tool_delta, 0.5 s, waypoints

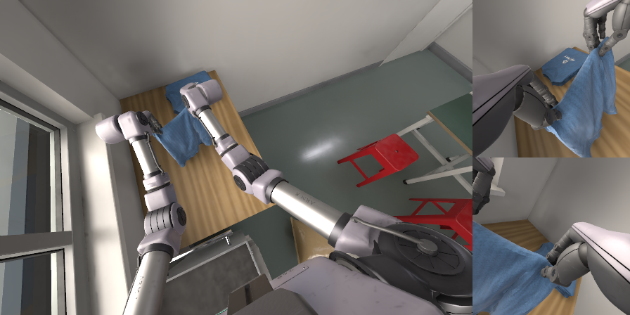R -215 593 491, -21 97 12, -70 -23 68, 5, tips 16 30 124, 21 50 125, 5 50 127, -11 49 122, -28 49 109. L -338 601 369, 22 97 7, 26 1 -96, 4, tips 16 -30 124, 21 -49 125, 5 -49 126, -11 -49 122, -28 -49 109. Base. Camera 936, 0 93 36, 100 0 0

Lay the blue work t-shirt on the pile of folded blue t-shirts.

R495545505491491498495t504540481i498477489m500487492r500498500l500501500 L488467487509494486496t504461482i498522489m500512493r500502499l500500500 B500500500
